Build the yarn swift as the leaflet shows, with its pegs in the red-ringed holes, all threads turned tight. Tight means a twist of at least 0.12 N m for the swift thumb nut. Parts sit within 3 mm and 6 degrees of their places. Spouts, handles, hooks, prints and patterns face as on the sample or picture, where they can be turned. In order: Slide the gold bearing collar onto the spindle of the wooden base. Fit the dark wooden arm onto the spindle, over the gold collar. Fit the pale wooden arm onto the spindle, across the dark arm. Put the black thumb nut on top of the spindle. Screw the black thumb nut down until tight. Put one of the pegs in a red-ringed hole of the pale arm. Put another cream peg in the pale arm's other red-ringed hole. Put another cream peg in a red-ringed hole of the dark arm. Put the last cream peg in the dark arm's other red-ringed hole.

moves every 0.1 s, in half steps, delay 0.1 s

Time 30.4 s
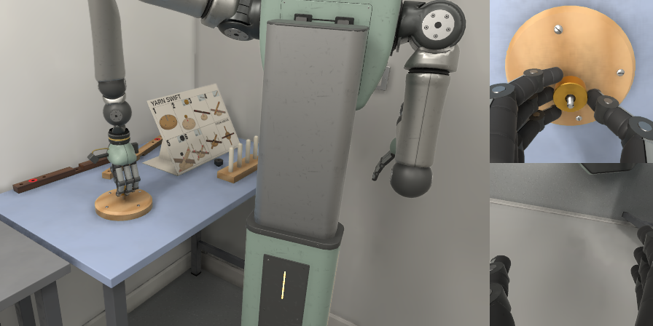C524 R636647566501600500406500534126t500425645i523574647m500574647r477574647e608609483 L416649531500600501436500577031t500524646i523483646m500475647r477483646e417502517

L501508498
L501508498
L501508498
L500508500e500514487
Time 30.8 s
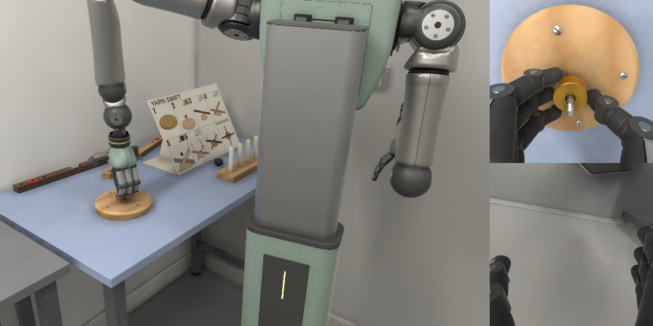C524 R636647566501600500406500534126t500425645i523574647m500574647r477574647e608609483 L416652531500600501436500577031t500524646i523483646m500475647r477483646e416505517

L500508497e509522452
L501508498e512526442
L503508497e508522462
L501506498e503514484
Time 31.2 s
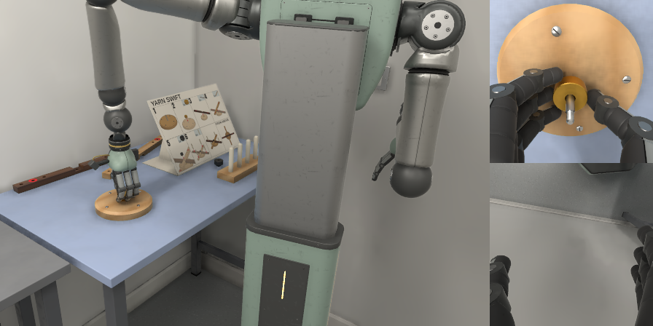C524 R636647566501600500406500534126t500425645i523574647m500574647r477574647e608609483 L416654531500600501436500577031t500524646i523483646m500475647r477483646e418509510

L500498500t500493498e500500500
Lt500492498i500501500e498498509
hold
L501498498
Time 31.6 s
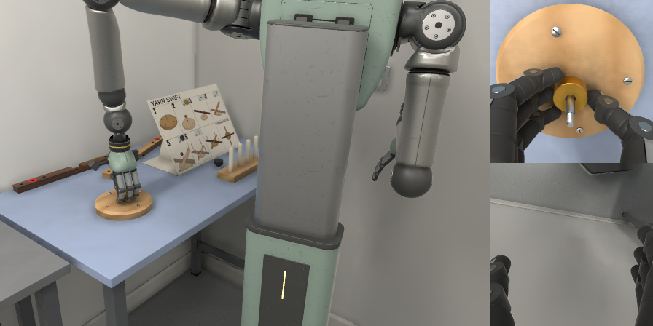C524 R636647566501600500406500534126t500425645i523574647m500574647r477574647e608609483 L416655531500600500436500577031t500524646i523483646m500475647r477483646e418510508

Lt500493498m500510498
hold
Lt500494498m500509498
Lt500497499m500504499
L503498497t500501500m500499500
Li500499500r500499500
L501496498i500498500m500499500
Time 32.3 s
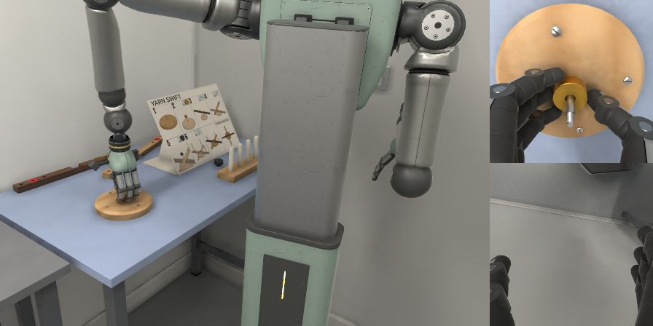C524 R636647566501600500406500534126t500425645i523574647m500574647r477574647e608609483 L416654531500600501436500577033t500525646i523483646m500474647r477483646e418510508

Lt500501500m500499500r500498500
L503498500t500502500i500497500m500498500r500497500
Lt500506499i500493500m500495499r500493500
Lt500508499i500488500m500492499r500489500
